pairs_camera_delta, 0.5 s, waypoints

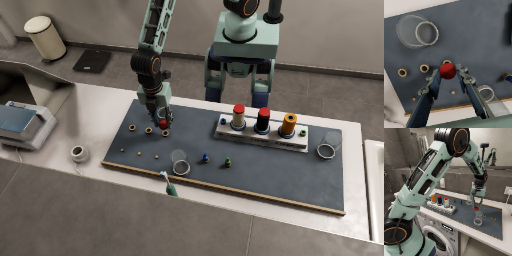R -107 -22 1035, 9 58 81, 98 11 -19, 36. Base. Camera 914, -9 -58 -81

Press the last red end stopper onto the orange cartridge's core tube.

position x=+77 y=-43 z=-75 rotation rx=+0.3 ry=-0.2 rz=-0.6 grip=-10 | base forward=+0 left=-1 turn_left=+0.0
